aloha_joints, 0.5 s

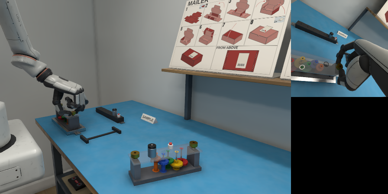R joints -59 11 137 -79 52 120, 393 275 77, 6 -2 -100, 94 -35 7, 0, tips 12 50 154, 36 81 157, 9 62 99, -14 58 89, -31 58 80. Torso joints 528. Base. Camera 93 -605 361, 61 76 -23, 78 -62 -1
[-1.029, 0.199, 2.392, -1.387, 0.909, 2.093, 0.00, 0.012, 0.050, 0.154, 0.036, 0.081, 0.157, 0.009, 0.062, 0.099, -0.014, 0.058, 0.089, -0.031, 0.058, 0.080, 0.528, 0.000, 0.000, 0.000]

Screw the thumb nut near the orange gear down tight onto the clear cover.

[-1.030, 0.200, 2.392, -1.387, 0.909, 2.094, 0.00, 0.026, 0.054, 0.151, 0.027, 0.077, 0.153, 0.009, 0.062, 0.099, -0.014, 0.058, 0.088, -0.030, 0.058, 0.080, 0.528, 0.000, 0.000, 0.000]
